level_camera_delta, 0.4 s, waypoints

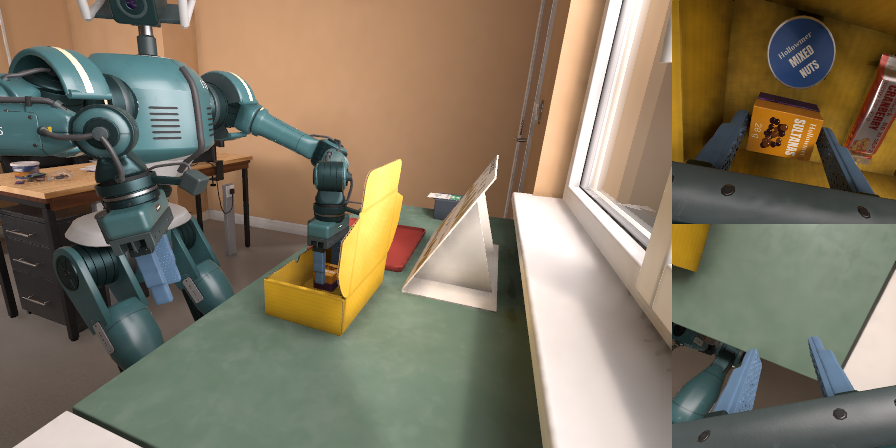R -225 241 467, 21 98 6, 21 2 -98, 48. L -5 345 751, 0 100 0, -42 0 -91, 69. Base. Camera 380, 1 30 95, 100 -3 0

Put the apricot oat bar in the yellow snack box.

R500500500 L500491500500500500500 B500500500
